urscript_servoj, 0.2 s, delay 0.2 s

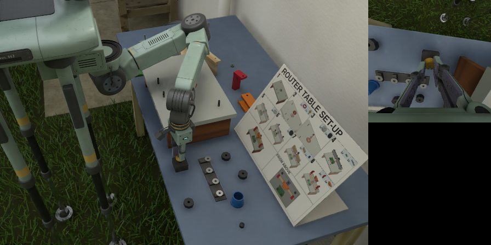R joints -12 106 83 134 74 84 51, 412 -286 71, 0 -1 -100, -13 99 -1, 17. Torso joints 585. Base. Camera 187 -1051 1030, 21 67 -71, 96 -29 1
servoj([-0.2138, 1.8457, 1.4533, 2.3330, 1.2955, 1.4595, 0.8898])
rq_move(218)
set_torso([0.585])
set_base([0.000, 0.000, 0.0000])

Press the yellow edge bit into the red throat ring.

servoj([-0.2350, 1.8786, 1.3604, 2.3107, 1.2090, 1.5068, 0.9126])
rq_move(235)
